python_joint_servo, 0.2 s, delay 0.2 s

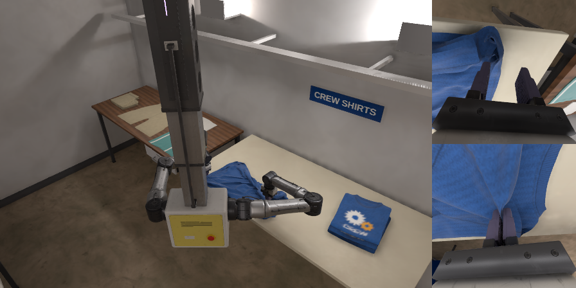R joints 52 84 -61 128 82 -83 -94, 361 -396 79, 2 3 -100, -67 -74 -4, 3. L joints 92 8 -108 64 86 -77 11, 657 52 66, 18 16 -97, 70 67 24, 44. Torso joints 253. Base. Camera -1154 -232 1529, 83 8 -55, 5 -100 -7
right.servo_j([0.913, 1.463, -1.070, 2.242, 1.429, -1.457, -1.641])
right.gripper.move(0.003)
left.servo_j([1.604, 0.147, -1.889, 1.114, 1.496, -1.342, 0.194])
left.gripper.move(0.044)
torso.move(0.253)
base.move(0.000, 0.000, 0.000)

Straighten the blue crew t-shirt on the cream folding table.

right.servo_j([0.863, 1.449, -1.103, 2.237, 1.366, -1.400, -1.628])
right.gripper.move(0.000)
